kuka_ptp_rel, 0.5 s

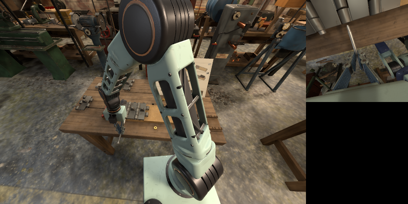R joints -31 27 16 119 4 42 52, 271 303 52, -20 3 -98, -15 -99 0, 8. Torso joints 359. Base. Camera -3 130 641, 64 -5 -77, -8 -100 0

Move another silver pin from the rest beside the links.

PTP_REL {A1 2.72, A2 3.13, A3 -1.35, A4 -5.05, A5 -1.03, A6 2.52, A7 -3.39}
GRIP(0.0)
